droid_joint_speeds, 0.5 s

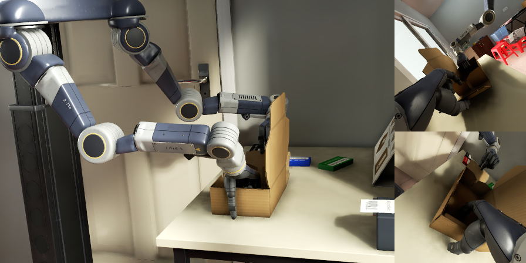R joints -11 43 -7 44 44 -83 -87, 526 23 15, 1 3 -100, -15 99 3, 73, tips 16 2 125, 24 90 125, 7 90 125, -10 39 67, -21 39 63. L joints 55 41 -29 43 86 -105 -106, 467 328 70, 16 -54 -83, -22 80 -56, 23, tips 20 -27 124, 21 -84 126, 6 -46 75, -10 -43 67, -21 -39 60. Torso joints 588. Base. Camera 1125 -1114 498, -52 83 -21, 85 51 -7

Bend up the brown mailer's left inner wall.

[0.00, 0.00, 0.00, 0.00, 0.00, 0.00, 0.00, 0.27, 0.000, 0.000, 0.000, 0.000, 0.000, 0.000, -0.003, 0.001, 0.002, 0.000, 0.002, -0.002, 0.000, 0.000, -0.006, -0.02, -0.01, 0.04, -0.01, 0.07, -0.04, 0.04, 0.81, -0.001, -0.009, 0.000, 0.000, 0.000, 0.000, 0.000, 0.000, 0.000, 0.000, 0.000, 0.000, 0.000, 0.000, 0.000, 0.000, 0.000, 0.000, 0.000]
